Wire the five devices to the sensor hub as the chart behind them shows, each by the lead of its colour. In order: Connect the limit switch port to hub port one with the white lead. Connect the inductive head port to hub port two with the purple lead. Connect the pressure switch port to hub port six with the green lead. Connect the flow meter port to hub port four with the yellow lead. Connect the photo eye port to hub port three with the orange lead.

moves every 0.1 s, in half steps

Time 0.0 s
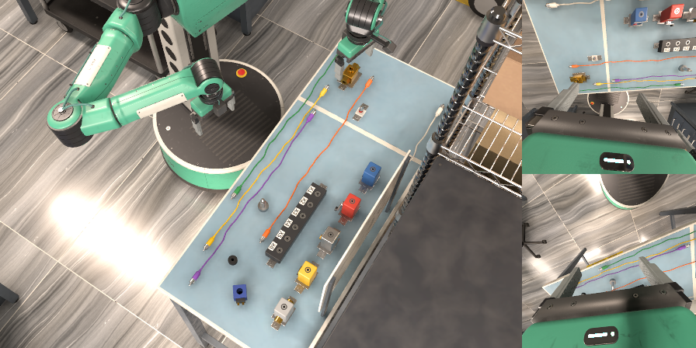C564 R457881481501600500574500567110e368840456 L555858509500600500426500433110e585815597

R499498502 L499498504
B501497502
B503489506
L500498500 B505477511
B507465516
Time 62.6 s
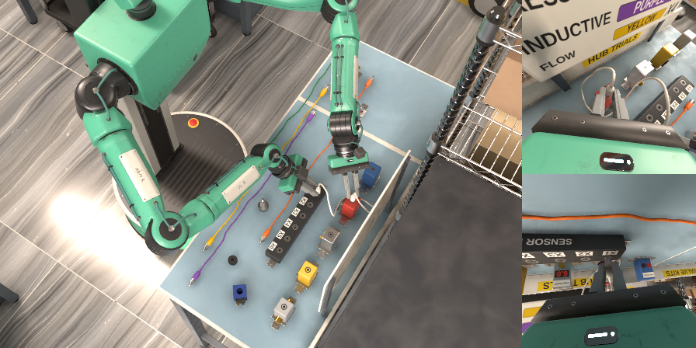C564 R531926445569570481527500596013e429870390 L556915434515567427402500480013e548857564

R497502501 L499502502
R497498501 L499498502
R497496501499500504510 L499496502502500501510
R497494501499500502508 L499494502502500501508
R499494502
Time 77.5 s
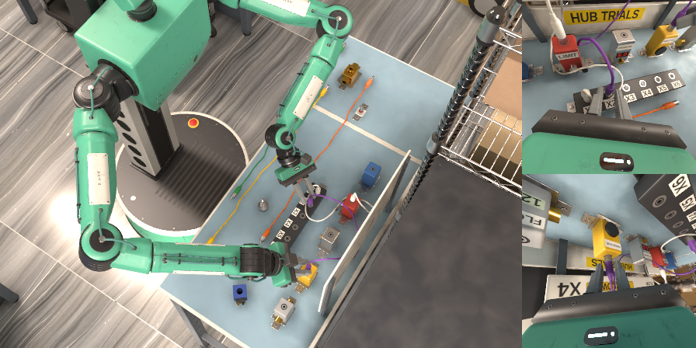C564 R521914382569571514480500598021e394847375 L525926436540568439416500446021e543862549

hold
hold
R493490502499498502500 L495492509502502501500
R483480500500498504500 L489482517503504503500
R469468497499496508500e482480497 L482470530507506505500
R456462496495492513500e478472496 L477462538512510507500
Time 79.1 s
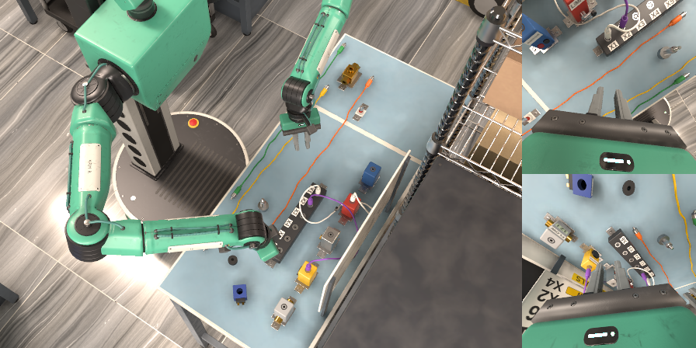C564 R496899392522597509454502589021e393829375 L521911476508596475402504483021e549833573

R470498563486486527500 L534504613531522503500
R470500563486486527500 L534502615531520503500
R470498563486484527500 L534500615533520504500
R469498561486484527503 L534500613533522504503e492484555
R469502561484486526500 L536502614532522501500
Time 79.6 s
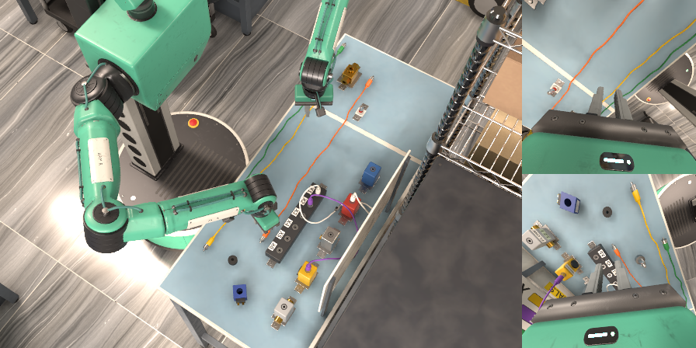C564 R488900408498600496442502581024e404823379 L530912506502600501400502504024e548830591

R471508562485486524504e564478524 L536504614531520497505
R471518560483486523500 L536508614532520495500
R472524558481486523504 L537512612533520493504
R472530558479486522500 L540514611531520490500e489496541
R470534557478486519504 L540514609530522488504e488496544
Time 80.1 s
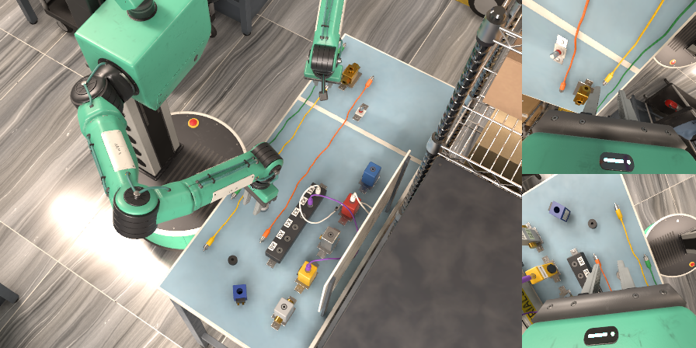C564 R481905424478595478432502573032e422819386 L540915535509596528403502523033e545828606

R470536557478486519500 L540514611530522488500
R470534557480486520504 L538516610530522488504e484526554
R474532559480486520500 L538514608528520487500e481530557
R472534558480486520504 L538514608528520487503e479520550
R473532556478486519500 L539514606530522488500e477526551
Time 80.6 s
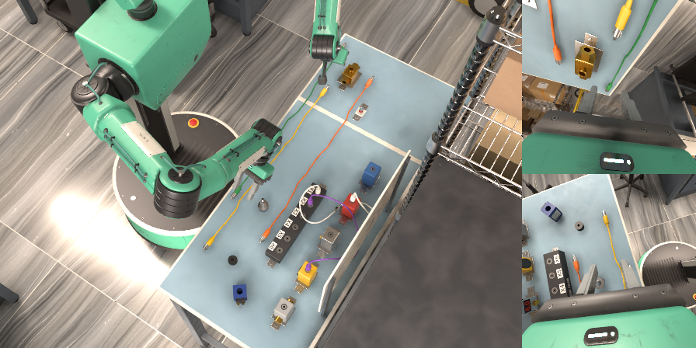C564 R474914439466583456422502563044e444822399 L550919564525584548409503542044e539833621

R473532554480486520500 L537512601530522488500e474532559
R478528547483488517500 L530512586525518490500e475530550
R482524536487492512500 L522510566518512492500e478528537
R487518518493496506500 L512508537511508493500e487520523
R493508506497498501500 L505502515e495508507
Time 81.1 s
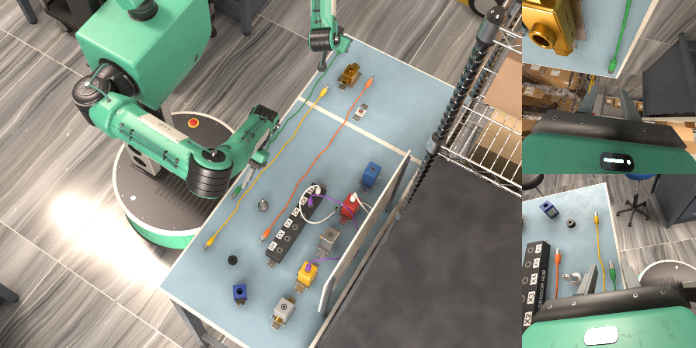C564 R469922450461571441417500556044e459829413 L558923584538572558416500555044e533840634

Le501502496
hold
hold
L497498501
hold
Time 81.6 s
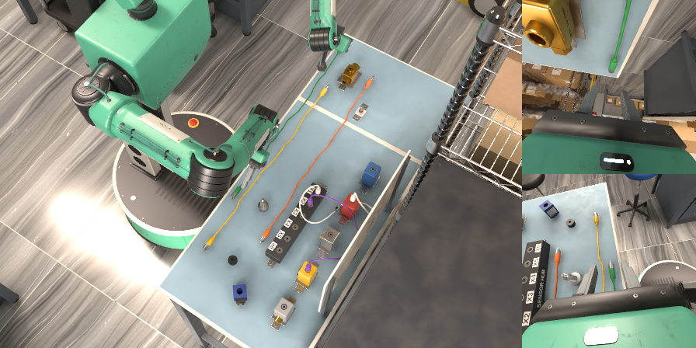C564 R469922450461570441417500555044e460829413 L558923585539571559417500555044e533840634

R496500499
R495500496
hold
hold
hold
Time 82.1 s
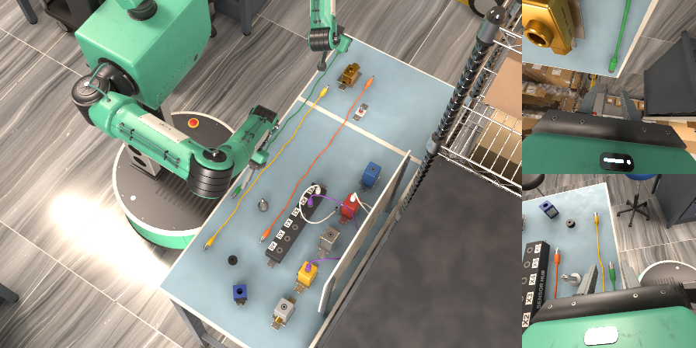C564 R469922449461571441417500555044e459829413 L558923585539571559417501555044e533840634

R496506499500500500491 L498502499502500501492
R496512499500500500483 L496506499502500501483
R496522499 L496510499
R496528499500498500497 L497514497500498500497
R497530497 L496518499
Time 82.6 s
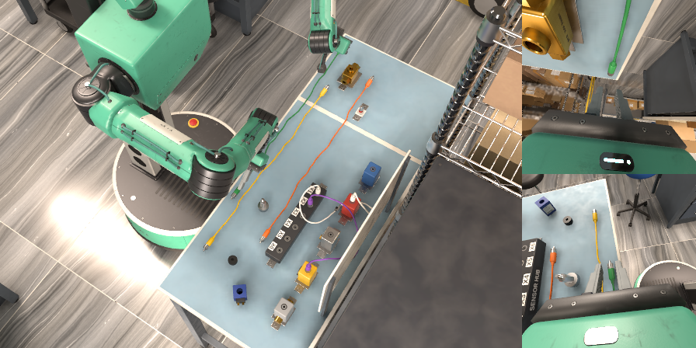C564 R468927449461570441416500555024e460832413 L558925584538571559416500555024e534841632

R497528497 L496522499
R494526498e506516507 L498528499e504520491
R496524499e505506504 L498534499e505528491
R498522499e506514507 L498536499
R498520499e502520501 L498532499
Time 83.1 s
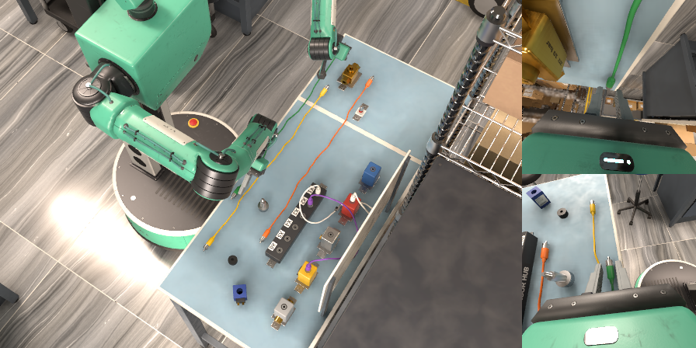C564 R468934449461570440416500555024e461837415 L558934584538571560416499554024e535846630

R498516499e502516501 L496522499
R496510500 L496512500
R497504501 L498502499
hold
hold
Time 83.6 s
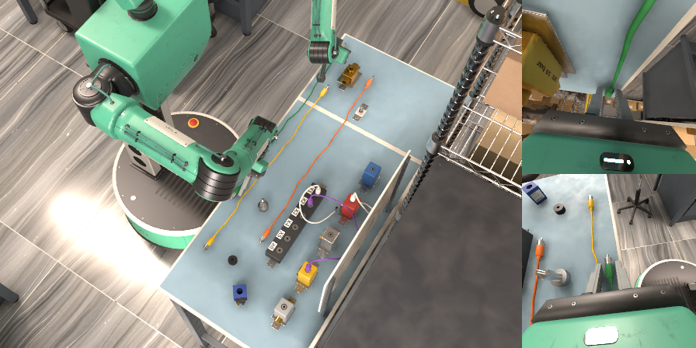C564 R468937449461570440416500555024e462839415 L558937584538571560416500554024e536847629

R498498499500500500476 L498496499498500499476
hold
hold
hold
hold
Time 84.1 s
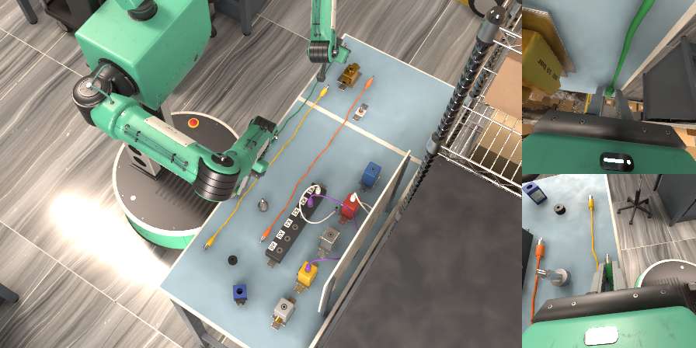C564 R468937449461570440416500555013e462839415 L558937584538571559416500554024e536847629

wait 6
L496498499
hold
hold
L496498499
hold
hold
R500484494503500499500 L495482496497500501500
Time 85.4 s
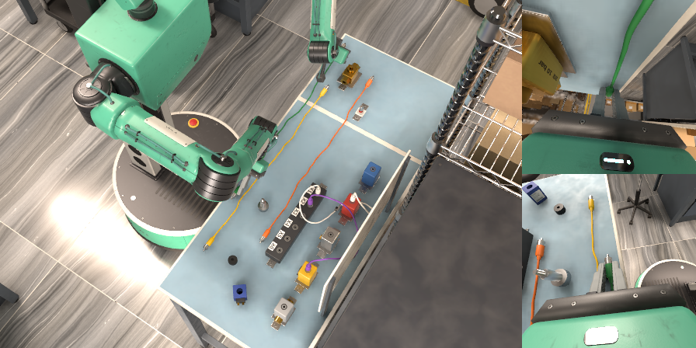C564 R468937449461570440416500555013e462839415 L558937584538571559416500554013e536847629

R502464488506500496500 L493464491495500502500
R503438480509500493500 L489436485492500505500
R506418472514500490500 L484416479488500508500
R508406467517502489500e435422446 L482402474485500511500
R510404463517502489500 L483402470483500511500
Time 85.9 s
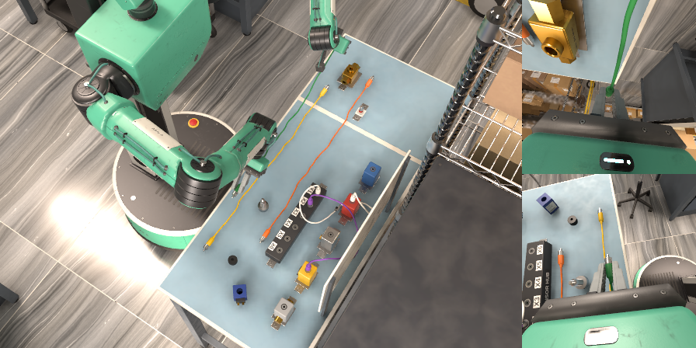C564 R470920443466579448416500555013e451825404 L555920580534579552416500555013e531842637

R511418453517500489500 L489416455483500511500
R511436438517500489500 L498434437483498511500
R513458419518500487500 L507454413482498513500
R513474409519500488500 L513470396481500512500e540476438
R511482404519500488500 L514480388481500512500e543480424
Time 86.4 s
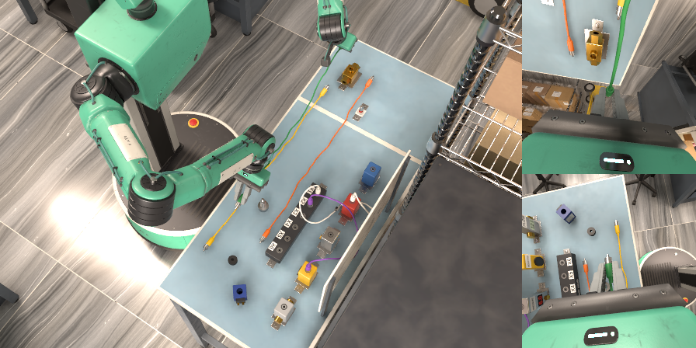C564 R474905425475589463416499555013e426815389 L556905561524589538416500554013e535836630

R511482404518500485500 L514480388478500513500e538484427
R511482404518500485500 L516482389478500513500e534488425
R512480404518500485500 L516480389479500511500e531486422
R512482404519500488500 L516482389479500511500
R513482402519500488500e439516481 L517480387479500511500
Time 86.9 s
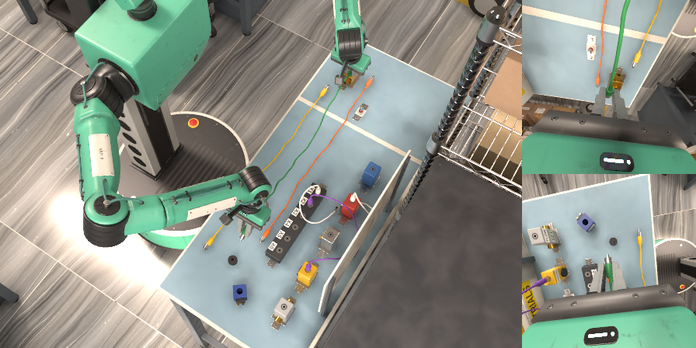C564 R478900400486597480416499555013e402819379 L560900531513597520416500554013e544832611

R512482404518500485500e445514486 L516480389479500511500
R514480405518500485500 L516480389481500512500
R512480404518500487500 L516480389480500514500
R512480404518500487500 L516480389478500513500
R514480407518500485500 L516482389479500511500
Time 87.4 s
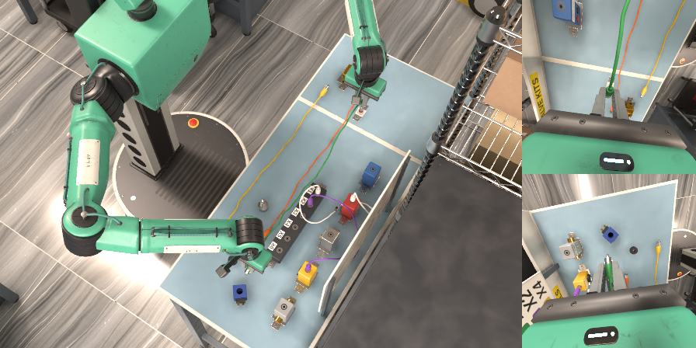C564 R482895374498600498416499554013e391823376 L565895500500600502416499554013e548833590

R513480413518502485500 L514480390479500511500e507508419
R516484434520504486500 L502484392476498512500e503508422
R523490462521504484500e515516499 L491488392474496512500
R531496503522508481500e511518498 L473496396474494514500
R537498537523510479500e505516498 L456500396471492515500
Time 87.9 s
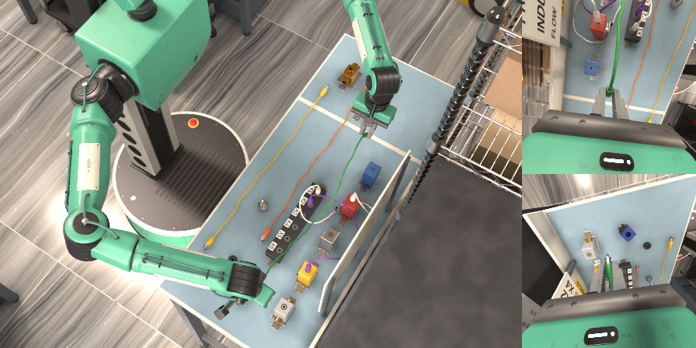C564 R488892359513598517418500557013e391828375 L564891470489598481415500552013e549835572

R537504555525512479500 L446506399471492515500
R540504560525512479500 L444504398469492514500
R541506560525514479500 L444506398468490516500
R541504562525514479500 L444506400470490517500e491542450
R538504559523514479500e497524497 L447506403471488515500e490538452
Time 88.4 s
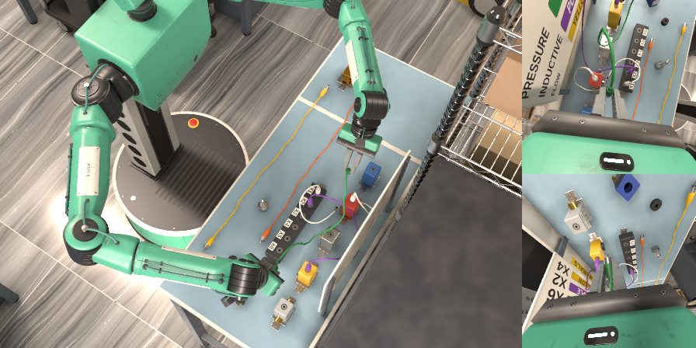C564 R499894374533587536426501567013e389835374 L550893442478586455411500545013e548846559

R533506555520516480500e494522498 L451504409472486513500e488540453
R527508547517524483500e490518498 L462506424478482509500e488528463
R519512541511530487500e484512498 L471508440483478504500
R513514535506534489500e479508499 L480508452489476502500
R510514531504536491500e481500499 L484510458490474503500
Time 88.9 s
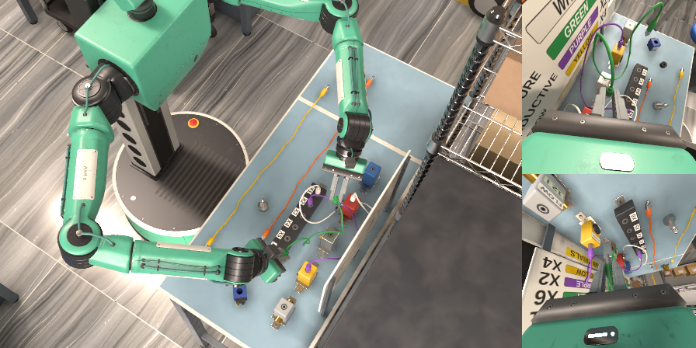C564 R506897386553576536443501582013e384838374 L541895422481575437404501529013e545850550

R508518529503536493500e489492500 L489512460491472501500
R508516529503536493500 L491510460491472501500
R506520530503538493500 L489510462491472501500
R502520529502538494500 L490510464491472501500
R496530528502534494500e508488501 L492518471494474500500
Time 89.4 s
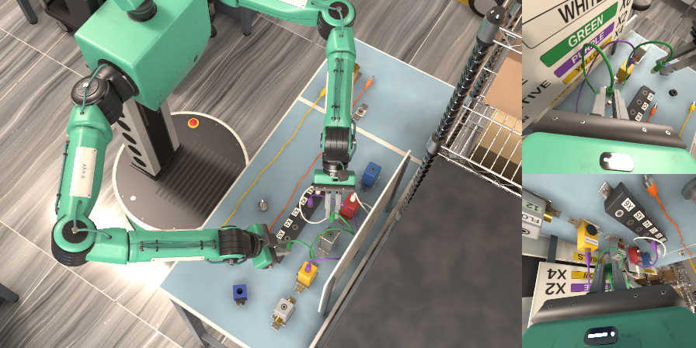C564 R507903393568572517474501597013e382833374 L538899410498570428400500503013e543849542

R487542529501532496500e499524497 L497524480496476500500
R477558528503532499500e489564496 L498530489497476501500
R470564523501532498500e485572494 L502536494500476500500e489516479
R474556518498526499500 L503534499500482500500e491514484
R482538515498518499500 L502522501498488499500
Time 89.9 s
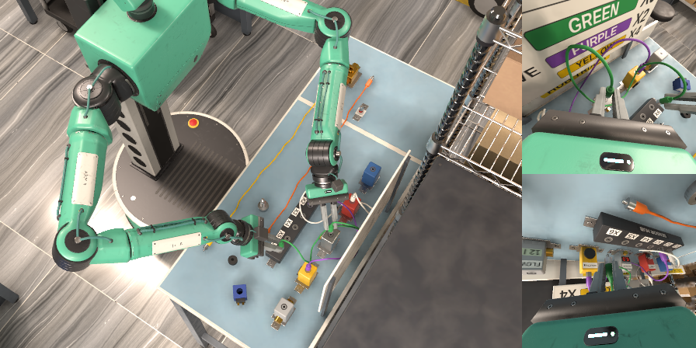C564 R502918398571570499502500600013e379846374 L538907406513568428402500483013e540852537

R490524509 L500518504500494500500
R497510503 L500506504
L499502504
hold
L499498502
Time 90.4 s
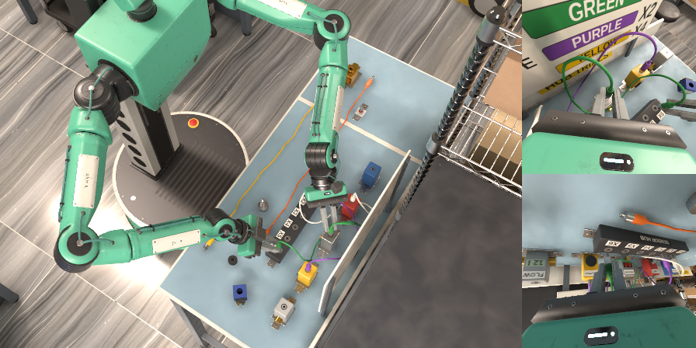C564 R501921399571570496505500600013e379849374 L538910406515569429402500480013e540853537

hold
hold
hold
R500498504 L499496504
R502498507 L500496506
hold
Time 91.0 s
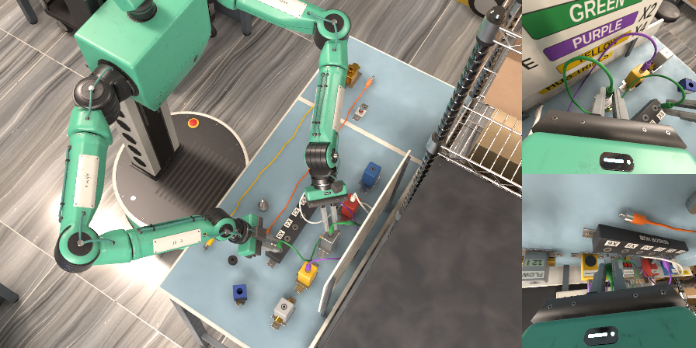C564 R501921400571570496505500600013e379849374 L539910407515569429402500480013e540853537

hold
L499498504
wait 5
R499500502 L500502504
R501504503 L500506504
R500508504 L501510503
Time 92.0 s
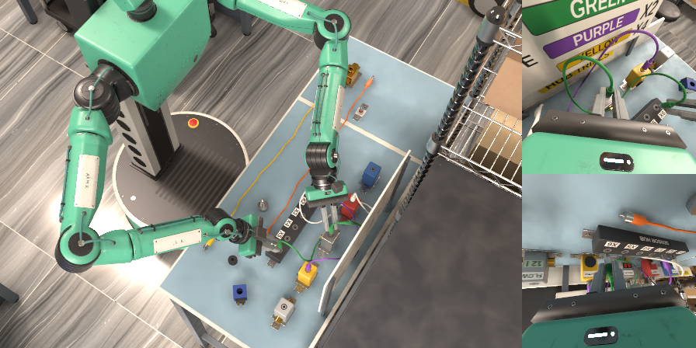C564 R501922400571570496505500600013e379849374 L539911407515569429402500480013e540854537

R500510504 L501512503
R499514502 L499514504
R499516502 L499516504
R499522502 L499524504
R499532502 L499530502
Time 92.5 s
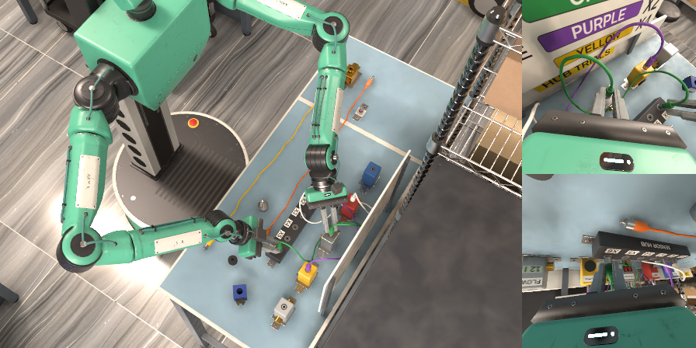C564 R501926400572569496505501600013e380852374 L539914407515567428402500480013e540857537

R499532502 L499532502
L499526502
R499520502 L499520502
R499514502 L499514502
R499512502
